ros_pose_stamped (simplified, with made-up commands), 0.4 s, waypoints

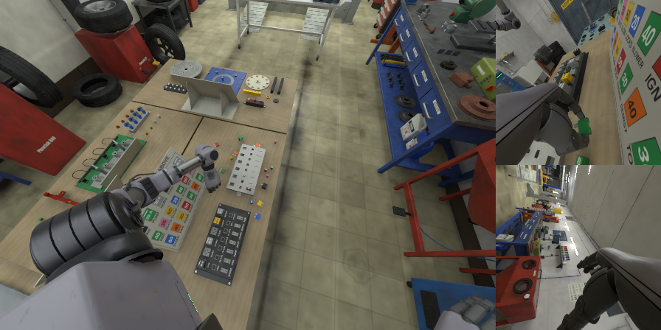R 508 -376 1269, 72 -62 -30, 67 53 52, 96, tips 15 -12 123, 26 105 124, 5 106 125, -16 106 122, -40 102 103. L 258 438 897, -2 -1 -100, 39 92 -2, 14, tips 14 -25 124, 22 -63 126, 5 -44 66, -12 -41 58, -27 -38 53. Base. Camera 201 51 1763, 31 38 -87, 78 -63 0
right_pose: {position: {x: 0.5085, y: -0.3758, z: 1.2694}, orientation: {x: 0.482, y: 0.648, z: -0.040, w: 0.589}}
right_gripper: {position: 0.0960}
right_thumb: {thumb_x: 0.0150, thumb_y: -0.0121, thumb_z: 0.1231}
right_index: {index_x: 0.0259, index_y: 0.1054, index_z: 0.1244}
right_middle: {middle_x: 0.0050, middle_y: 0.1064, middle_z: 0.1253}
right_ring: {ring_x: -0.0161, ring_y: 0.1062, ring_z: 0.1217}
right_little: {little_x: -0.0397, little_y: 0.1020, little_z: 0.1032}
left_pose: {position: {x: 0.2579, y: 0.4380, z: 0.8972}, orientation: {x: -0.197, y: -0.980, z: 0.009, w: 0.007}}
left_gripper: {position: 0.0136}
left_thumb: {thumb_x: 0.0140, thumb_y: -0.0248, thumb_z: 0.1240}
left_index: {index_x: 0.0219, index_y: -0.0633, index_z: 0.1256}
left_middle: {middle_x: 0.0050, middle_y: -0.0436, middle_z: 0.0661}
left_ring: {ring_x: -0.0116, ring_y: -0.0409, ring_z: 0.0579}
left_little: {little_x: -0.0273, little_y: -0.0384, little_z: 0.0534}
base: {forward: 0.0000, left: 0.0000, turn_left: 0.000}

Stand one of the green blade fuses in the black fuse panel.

right_pose: {position: {x: 0.5086, y: -0.3758, z: 1.2694}, orientation: {x: 0.482, y: 0.647, z: -0.041, w: 0.589}}
right_thumb: {thumb_x: 0.0150, thumb_y: -0.0120, thumb_z: 0.1231}
right_ring: {ring_x: -0.0161, ring_y: 0.1062, ring_z: 0.1218}
left_pose: {position: {x: 0.2575, y: 0.4374, z: 0.9034}, orientation: {x: -0.196, y: -0.980, z: 0.012, w: 0.007}}
left_gripper: {position: 0.0000}
left_thumb: {thumb_x: 0.0157, thumb_y: -0.0362, thumb_z: 0.1214}
left_index: {index_x: 0.0209, index_y: -0.0531, index_z: 0.1221}
left_middle: {middle_x: 0.0050, middle_y: -0.0446, middle_z: 0.0630}
left_ring: {ring_x: -0.0116, ring_y: -0.0423, ring_z: 0.0561}
left_little: {little_x: -0.0274, little_y: -0.0398, little_z: 0.0506}
base: {forward: -0.0002, left: -0.0001, turn_left: 0.000}
